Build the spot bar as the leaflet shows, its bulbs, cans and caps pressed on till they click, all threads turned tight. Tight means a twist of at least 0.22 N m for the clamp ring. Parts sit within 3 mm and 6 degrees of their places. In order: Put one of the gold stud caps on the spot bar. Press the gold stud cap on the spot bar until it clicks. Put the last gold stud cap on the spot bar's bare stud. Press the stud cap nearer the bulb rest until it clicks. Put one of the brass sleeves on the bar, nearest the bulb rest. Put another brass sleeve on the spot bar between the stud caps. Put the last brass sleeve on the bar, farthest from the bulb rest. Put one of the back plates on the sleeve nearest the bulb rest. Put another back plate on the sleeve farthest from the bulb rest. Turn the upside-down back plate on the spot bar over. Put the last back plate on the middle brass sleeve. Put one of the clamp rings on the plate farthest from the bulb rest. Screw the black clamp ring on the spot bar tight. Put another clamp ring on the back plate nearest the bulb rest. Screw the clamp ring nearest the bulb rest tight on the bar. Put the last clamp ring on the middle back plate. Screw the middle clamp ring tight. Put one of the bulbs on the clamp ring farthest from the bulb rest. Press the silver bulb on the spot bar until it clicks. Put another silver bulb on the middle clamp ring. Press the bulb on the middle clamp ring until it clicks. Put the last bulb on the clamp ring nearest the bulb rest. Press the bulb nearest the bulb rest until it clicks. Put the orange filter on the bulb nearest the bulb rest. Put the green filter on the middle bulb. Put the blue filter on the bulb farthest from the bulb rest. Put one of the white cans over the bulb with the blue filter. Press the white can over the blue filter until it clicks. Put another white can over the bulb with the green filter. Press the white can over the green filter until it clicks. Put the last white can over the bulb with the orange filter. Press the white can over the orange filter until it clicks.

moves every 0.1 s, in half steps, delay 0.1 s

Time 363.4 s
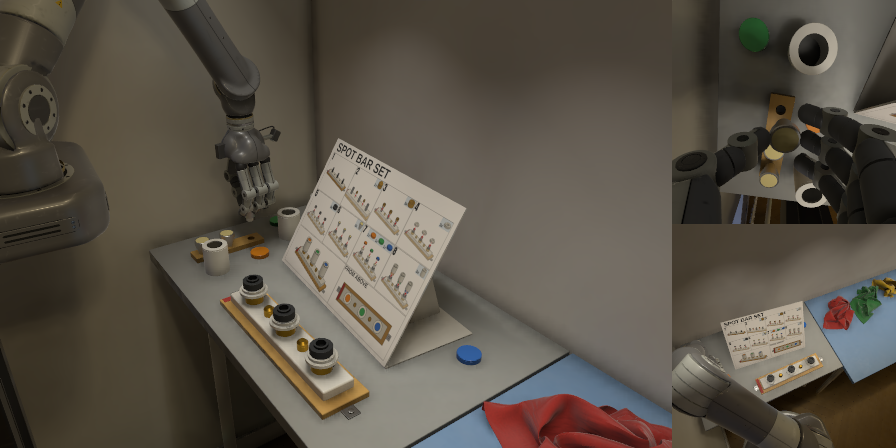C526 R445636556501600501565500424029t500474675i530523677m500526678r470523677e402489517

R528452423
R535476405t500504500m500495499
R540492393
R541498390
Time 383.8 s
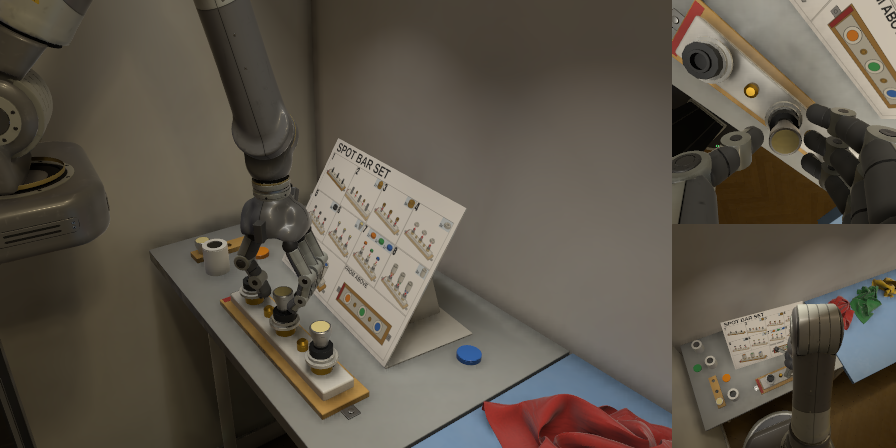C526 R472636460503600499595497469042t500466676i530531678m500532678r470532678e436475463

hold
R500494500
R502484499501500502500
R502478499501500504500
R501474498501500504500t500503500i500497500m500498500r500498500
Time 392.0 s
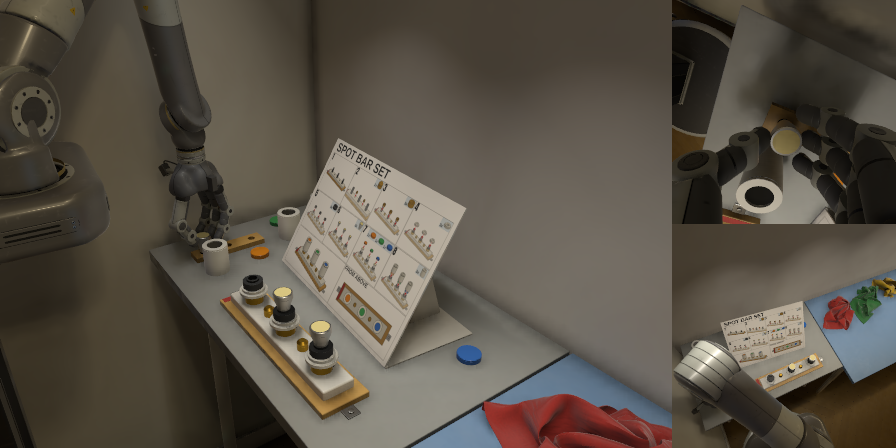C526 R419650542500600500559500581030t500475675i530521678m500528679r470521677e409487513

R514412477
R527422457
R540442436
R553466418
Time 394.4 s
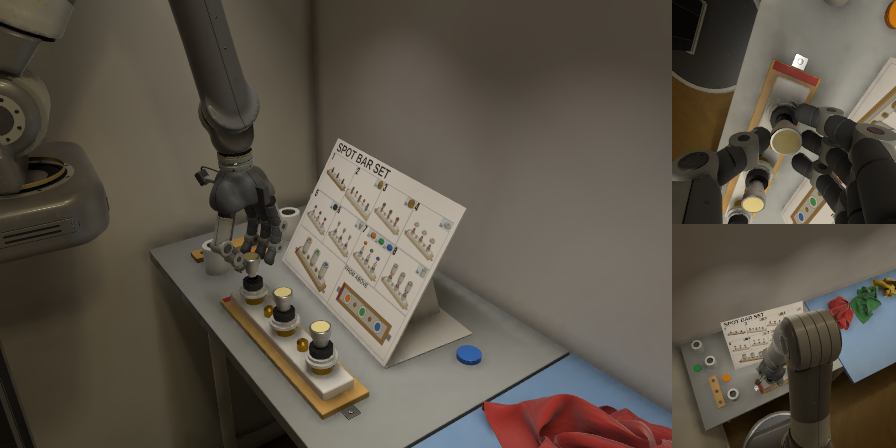C526 R455633484503600503561495579030t500474675i530520677m500527678r470521677e427470467

R500506500
R500506500
R500504500
R500504500
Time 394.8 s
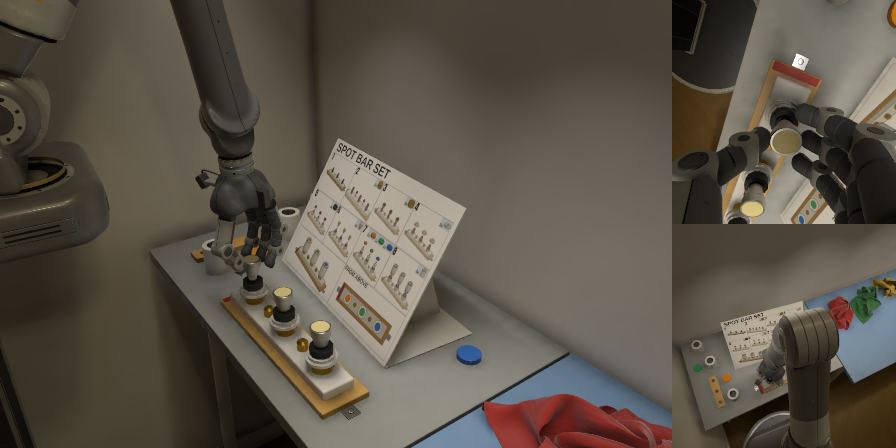C526 R455635484503600503561495579030t500474675i530520677m500527678r470521677e429471467

R500506500
R500510500
R500508500
hold
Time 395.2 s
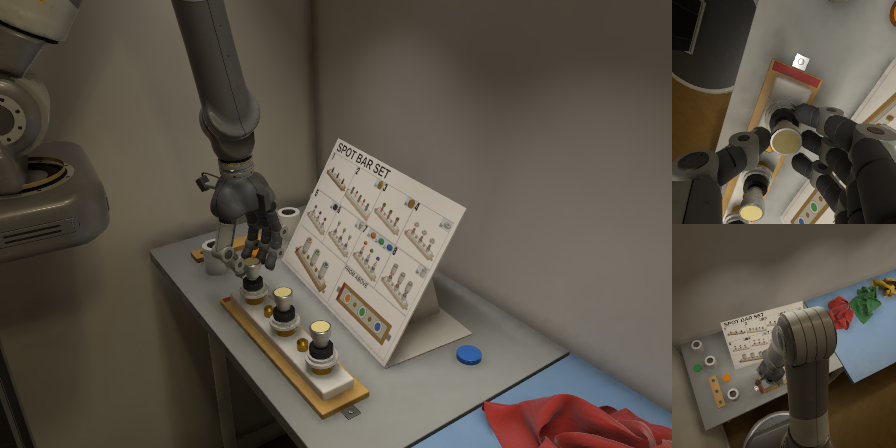C526 R455636484503600503560495580030t500474675i530520677m500527678r470521677e430472468

hold
Rt500502500m500495499
Rt500501500m500499500
Rt500499500i500502500m500501500r500502500
Rt500497500i500503500m500503500r500503500
Rt500496500i500505500m500504500r500505500
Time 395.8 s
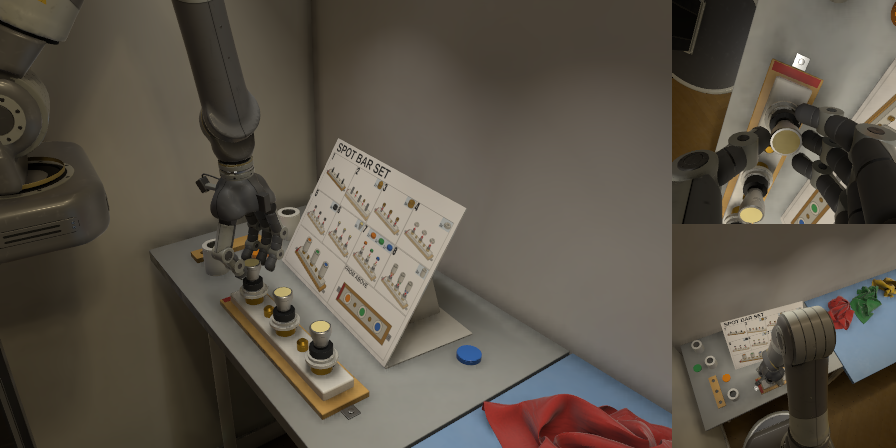C526 R455637484503600503561495579032t500473676i530520677m500529679r470521677e430472468

Rt500493500i500510500m500506500r500509500
Rm500504500
Ri500507501m500500499r500506501
hold
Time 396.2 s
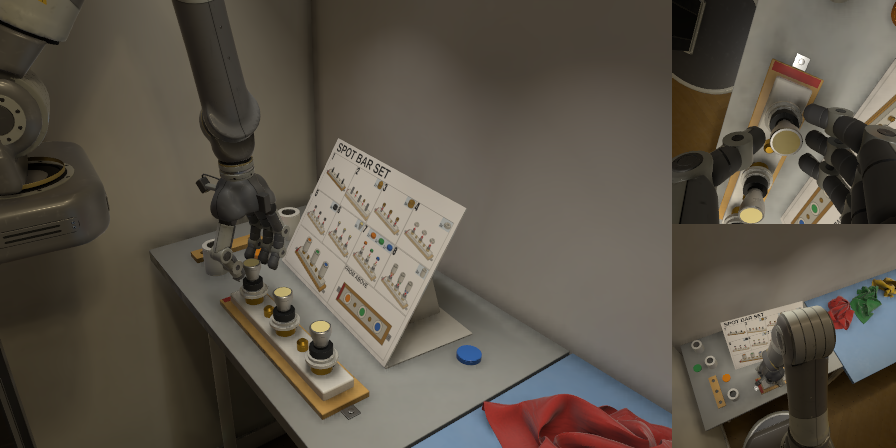C526 R455637484503600503561495579043t500467676i530529678m500534679r470530677e430472468

hold
Ri500501500r500501500
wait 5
R500496500
R501488502499500502500
R501480502497500503500
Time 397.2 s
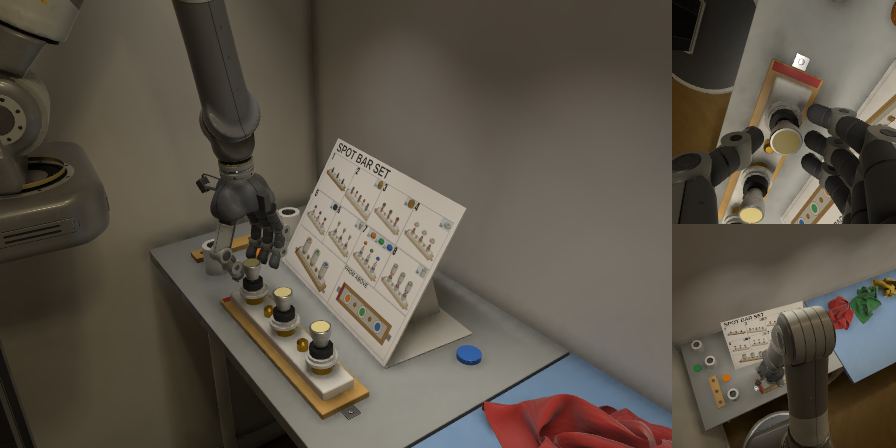C526 R455636484503600503561495579043t500466676i530532678m500532678r470532678e430472468

R503474503497500503500
R503476503497500503500t500507500i500492500m500493500r500493500
R502482501497500503500t500512500i500488500m500489500r500488500
R502490501t500512500i500488500m500489500r500488500
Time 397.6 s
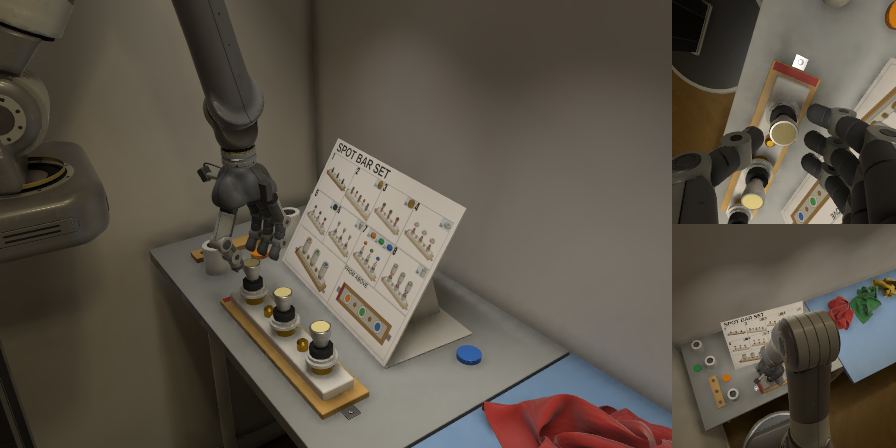C526 R455631485501600501561499579041t500467676i530531678m500531678r470531678e426469467

Rt500512500i500487500m500489500r500488500
Rt500510500i500494500m500490500r500495500
Rt500505500i500494500m500495500r500495500
Rt500504500m500495500r500496500
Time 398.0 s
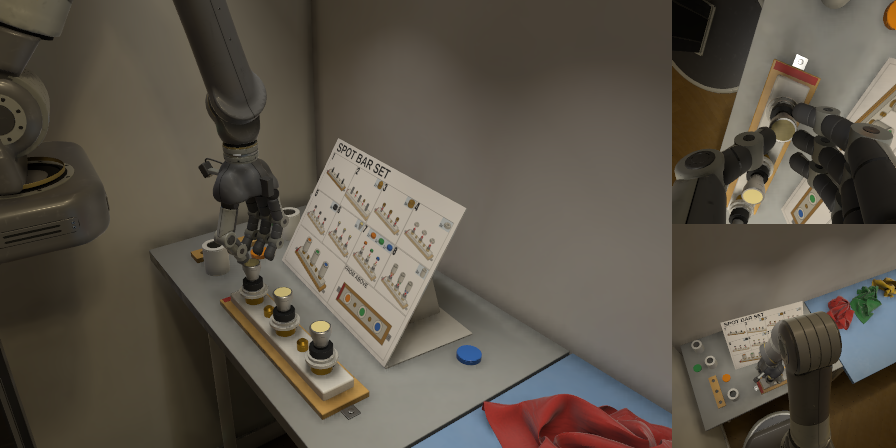C526 R456630485500600500561500579014t500481676i530516678m500518678r470517678e425469467

Rt500505498i500495499m500498499r500496499
R500502500t500502500i500499500m500498500r500498500
Rt500506498i500496499m500497499r500497499
R500502500t500499501i500501500m500500501r500499500
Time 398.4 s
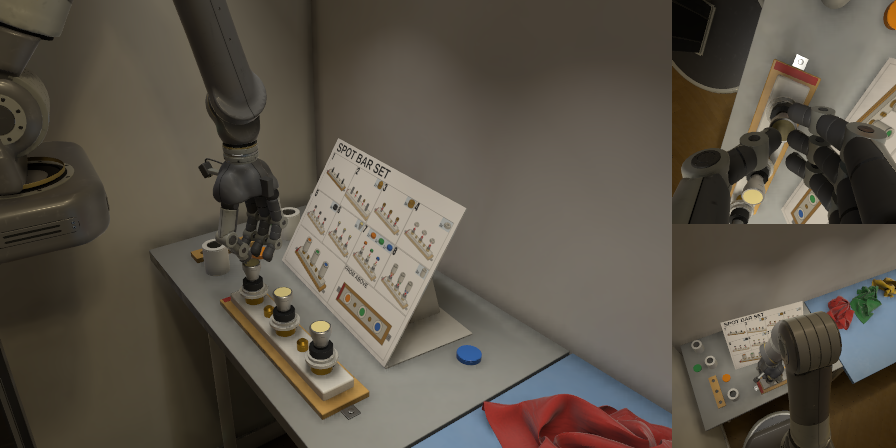C526 R456630485500600500561500579005t500486675i530512678m500513677r470513678e425469467

hold
R500504500
R500508500r500501500
R500512500
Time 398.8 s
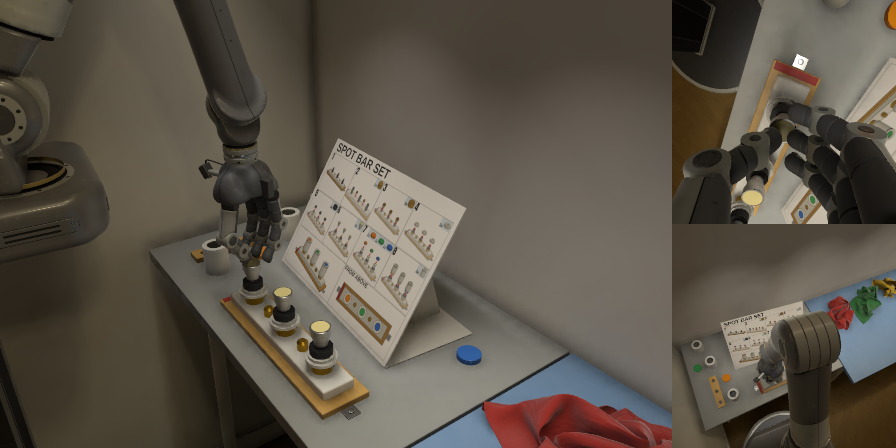C526 R456631485500600500561500579005t500485676i530513678m500513678r470512678e426469467

R500512500
R500512500
R500516500
R500520500
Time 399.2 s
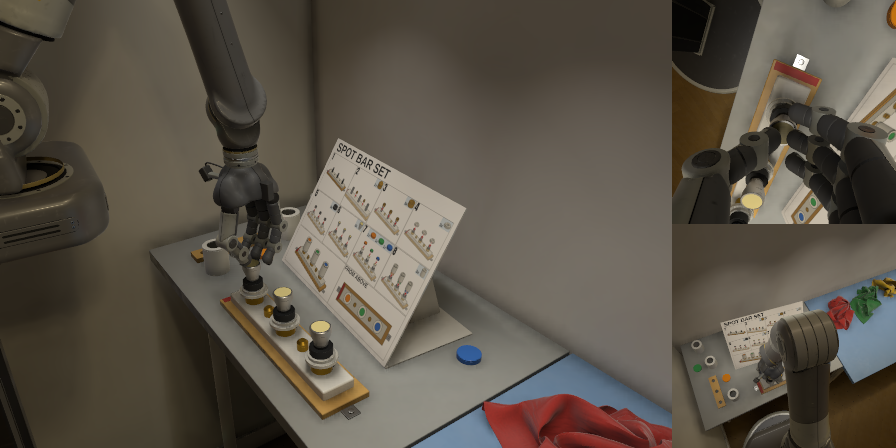C526 R456632485500600500561500579005t500484676i530513678m500513678r470513678e427470468

R502522499
R502524499
Rt500501500i500498499m500499500r500499500
Rt500506498i500496498m500497499r500497499
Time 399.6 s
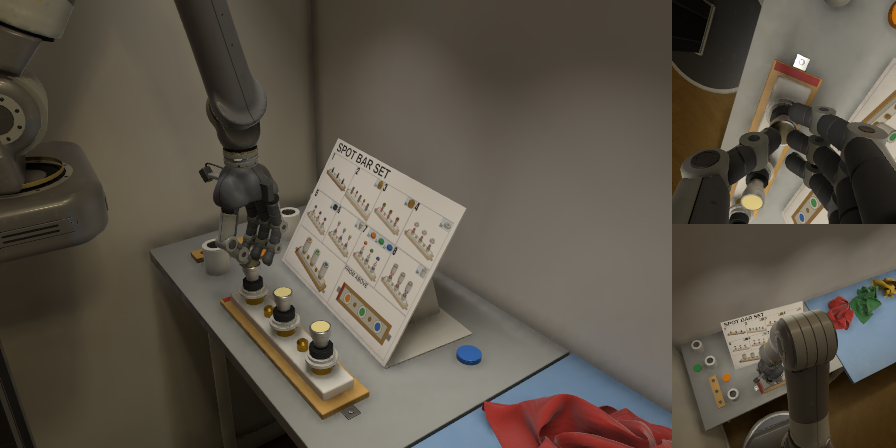C526 R456632485500600500561500579005t500485675i530513678m500513677r470513678e427470468

Rt500511496i500494498m500495499r500494498
Rt500515494i500492497m500493498r500493497
R503516503t500510496i500496498m500497499r500496498
R502504501t500495501i500508501m500507502r500508501
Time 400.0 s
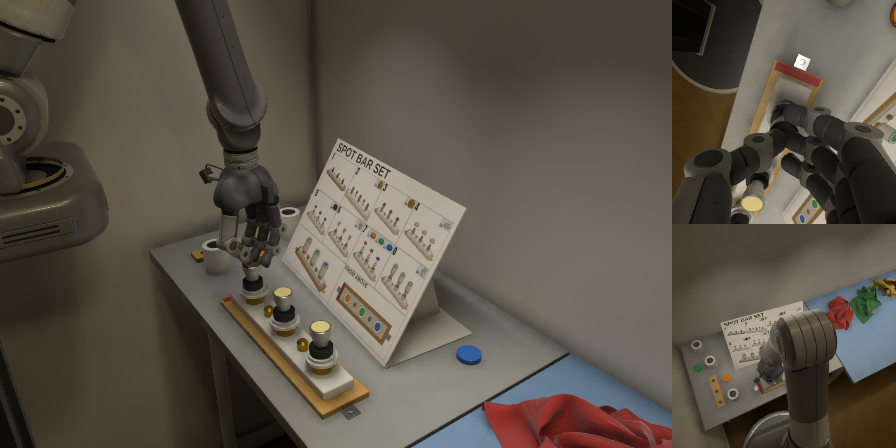C526 R455633485500600500561500579000t500491672i530506675m500509675r470507675e428471469

R502494501t500480504i500522503m500519503r500521503
R500486500t500474504i500526503m500519503r500525503
R498482499m500519502
Rm500510500
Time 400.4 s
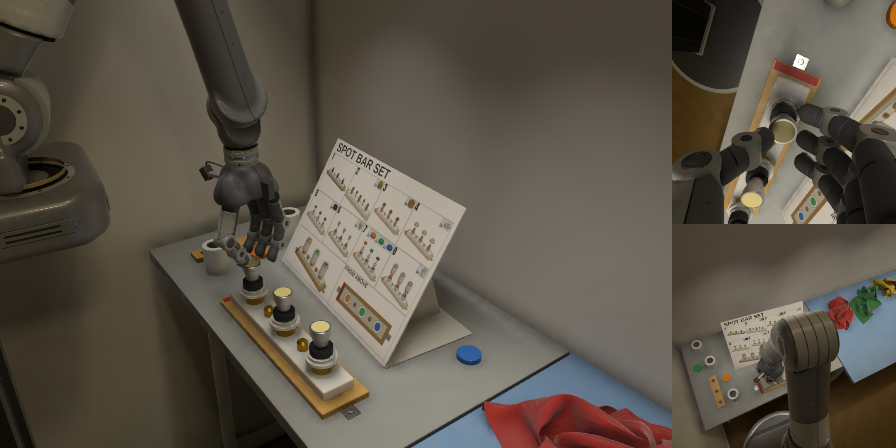C526 R456631485500600500561500579029t500474675i530527678m500526678r470527678e426470467

Rm500505500
hold
hold
Rt500497501i500504501m500502501r500504501
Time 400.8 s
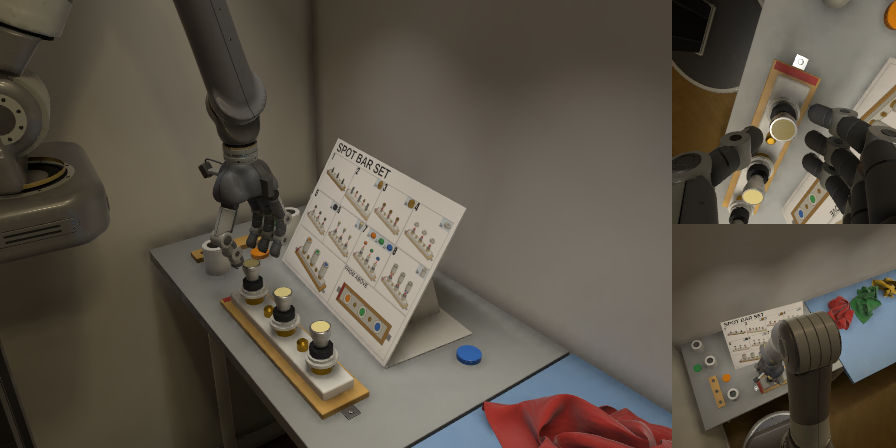C526 R456630485500600500561500579044t500465676i530533678m500533678r470533678e425469467

Rt500485505i500524504m500515504r500524504
Rt500464505i500556499m500535504r500556498
Rt500451501i500573486m500548500r500573486
Rt500456496i500559481m500543496r500559481
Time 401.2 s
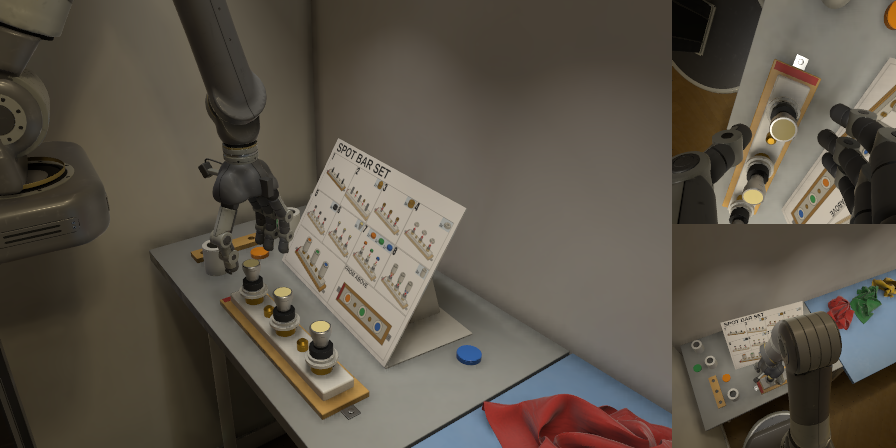C526 R456630485500600500561500579088t500445682i530570682m500556683r470570682e425469467

Ri500533484m500526495r500533484
Rt500486495i500516489r500519487
Ri500511492
Ri500509493r500508494
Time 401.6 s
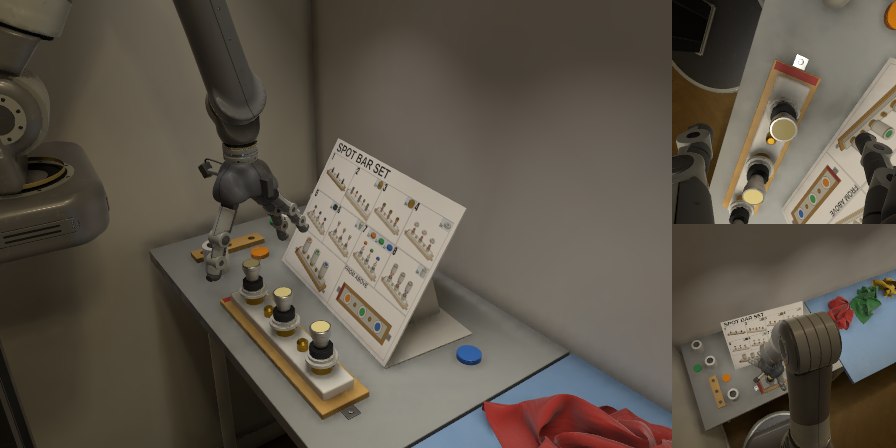C526 R456630485500600500561500579152t500410677i530617663m500590678r470619661e425469467

R501496502t500505499m500493500
R501486504500498500500t500511500m500488500
R498480509500496500500t500511500m500489500
R498484515500492500500t500509499m500490499
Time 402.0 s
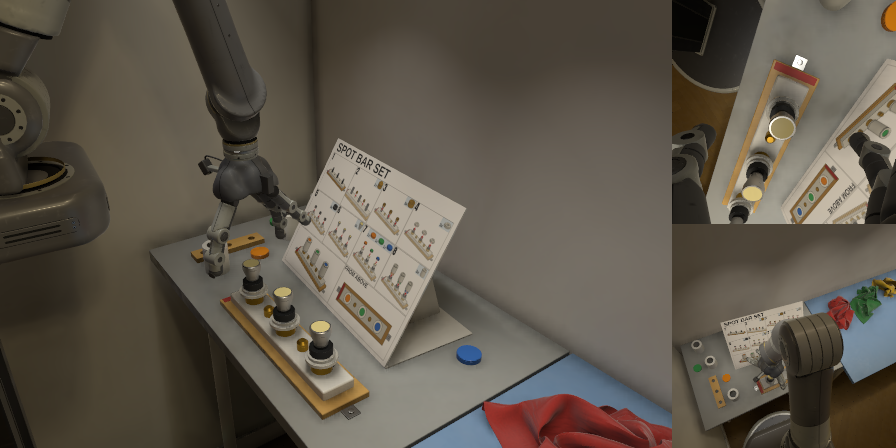C526 R456628485500600500560500580141t500416677i530624658m500581679r470624658e424468466

R498492523500488500500t500507499m500490499
R499496534500484500500t500507499m500489499
R497500538502482499500t500507500m500488500
R497500538502482499500t500507500m500487500
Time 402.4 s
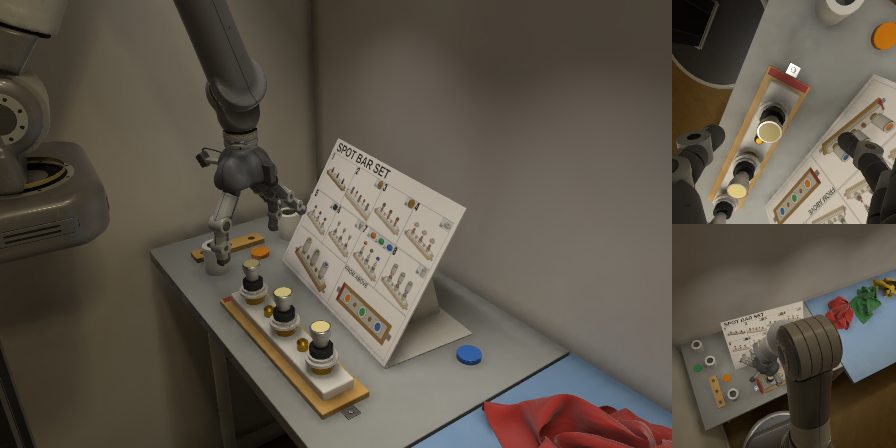C526 R455626492500600500551500586119t500425676i530624658m500568678r470624658e422467467

R496500537500484500500t500507500m500487500
R496500537500484500500t500508500m500488500
R497500538502482499500t500509500m500488499
R497500538502482499500t500509500m500488494
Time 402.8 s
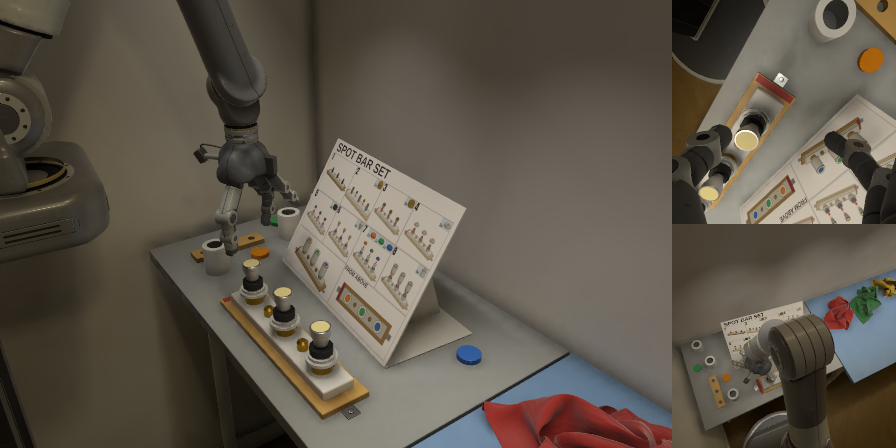C526 R454627500501600501540499592097t500433676i530624658m500553678r470624658e422468470

R499500538502484499500t500510500m500488489
R497500538502484499500t500510500m500488484
R496500537500482500500t500510500m500496493
R497500538500482500500t500509499m500496493
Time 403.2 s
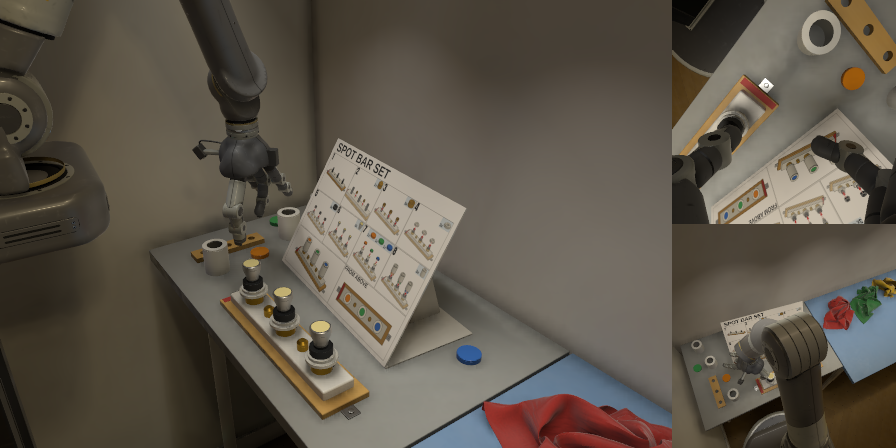C526 R454627509501600502527498596069t500444676i530624658m500536664r470624658e423469473

R497500538502484499500t500511493
R497500538502484501500t500512488
R496500537502482501500t500512484
R498500536502482499500t500509492i500501499m500497499
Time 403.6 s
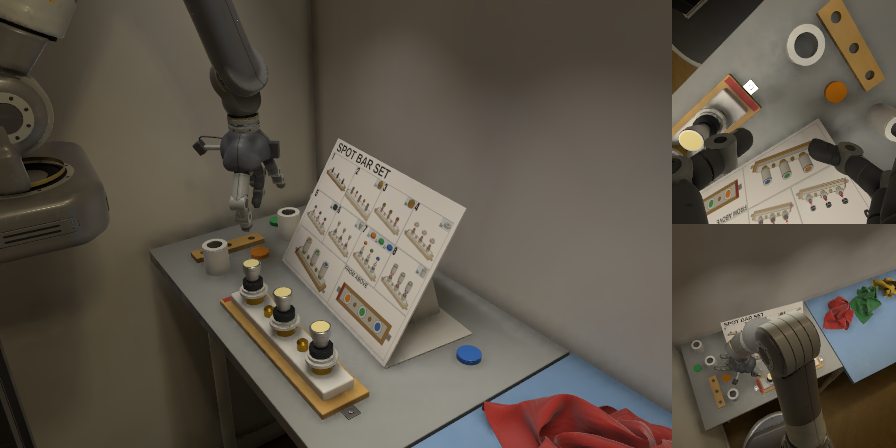C526 R453627517500600502514498599053t500458668i530624658m500534660r470624658e424471477

R499500538500484500500t500507502i500498501m500490497r500498502
R497504538500484500500t500497503i500501499m500501500r500501499
R497514538502482499500t500499496
R497528538502482499500t500499493i500503497
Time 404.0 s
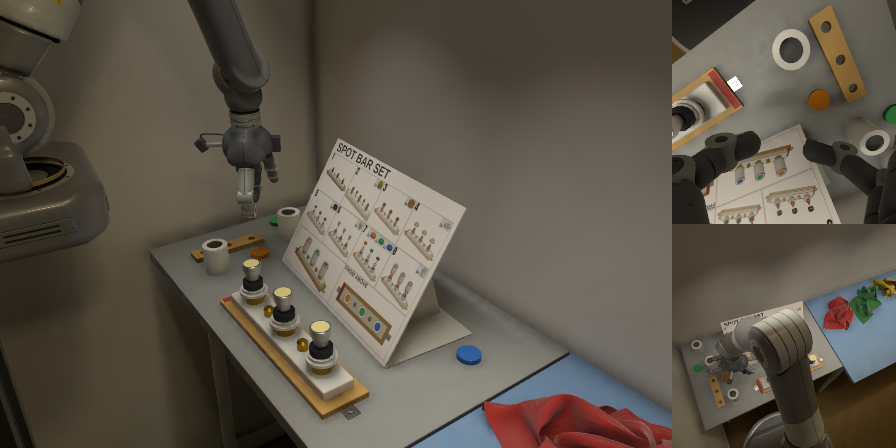C526 R453627526500600503500497600043t500464664i530620661m500530659r470623659e425473480

R497544538502484499500i500504496r500502498
R497560538502484499500t500500498i500504496
R496570537502482499500
R498574536502482499500
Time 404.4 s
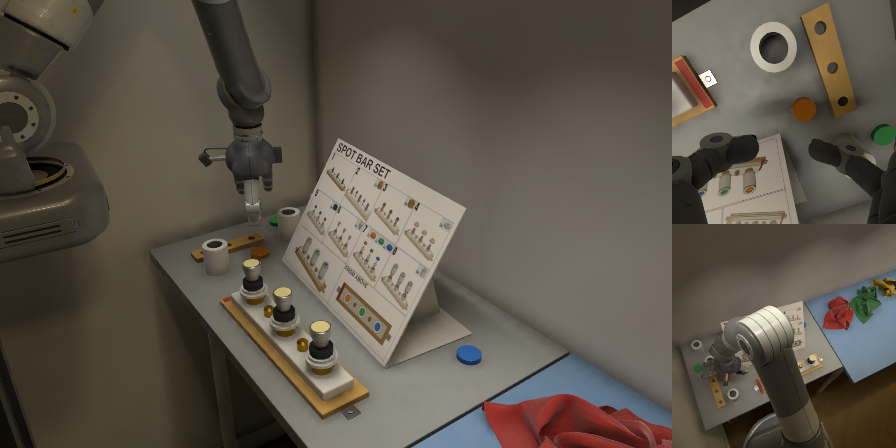C526 R452639534499600503487497599047t500464658i530621661m500534660r470623659e431481489

R498570536502484499500r500503497
R498562530502486499500
R498546523502488499500
R498530513502492499500
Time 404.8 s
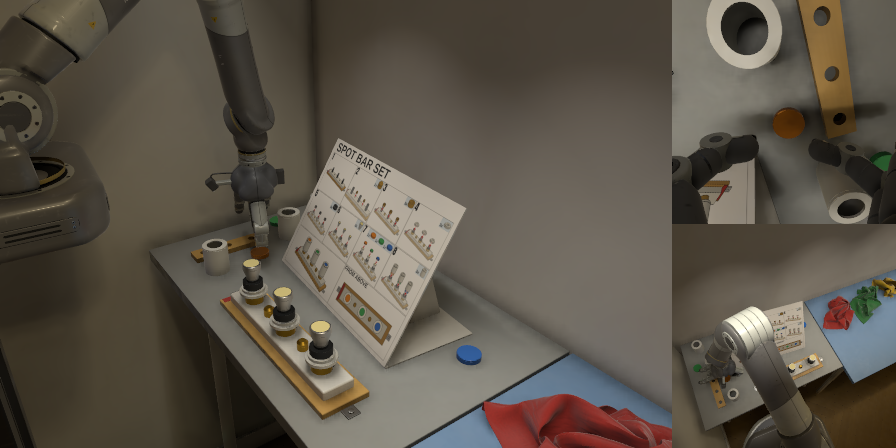C526 R451653542499600504475496597047t500464658i530621660m500534660r470623659e437493499

R498516507
hold
R500500500500500500500
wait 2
R500506500
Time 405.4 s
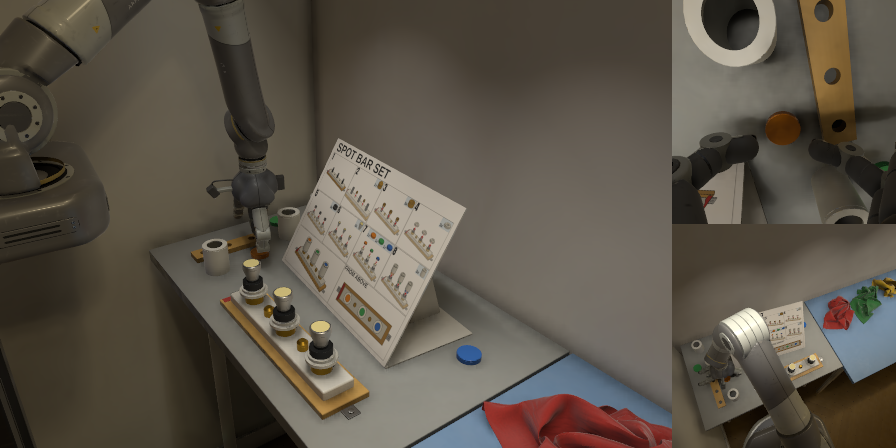C526 R451657543499600504472496596047t500464658i530621660m500534660r470622659e438497502

R500514500
R500524500
R500532500
R500528500
